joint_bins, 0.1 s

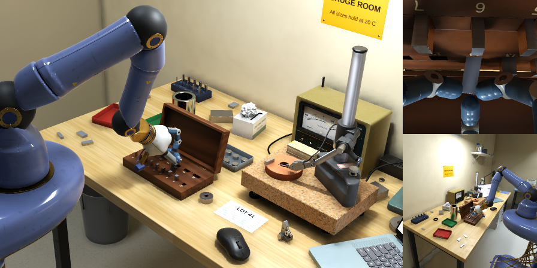R joints 28 58 28 129 7 -51 -92, 561 9 56, 74 3 -67, 29 88 37, 10, tips 0 -17 133, 12 8 133, -7 4 130. Torso joints 572. Base. Camera -467 -1067 942, 64 60 -48, 70 -71 3

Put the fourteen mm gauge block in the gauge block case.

128 128 128 128 128 128 128 0 128 128 128 128 128 128 128 128 128 128 128 128 128
